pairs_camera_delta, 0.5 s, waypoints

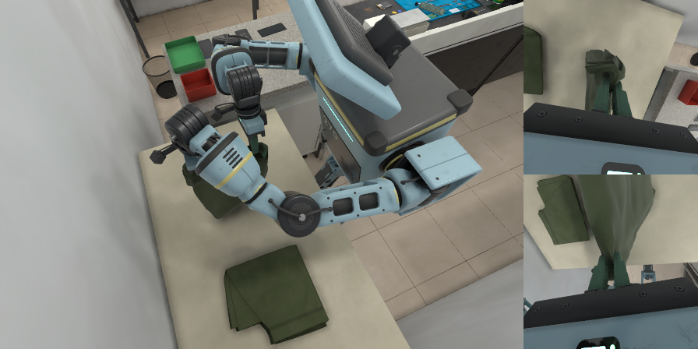R -23 -81 804, 10 69 72, -34 -66 67, 11. L -191 -29 770, -15 36 92, -33 -90 30, 7. Base. Camera 1041, -3 -48 -88

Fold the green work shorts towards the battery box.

R: position x=-4 y=-7 z=-16 rotation rx=+0.5 ry=+0.9 rz=-0.6 grip=-5 | L: position x=-4 y=-5 z=-12 rotation rx=+0.5 ry=+0.9 rz=-0.5 grip=-1 | base forward=+0 left=+0 turn_left=+0.0
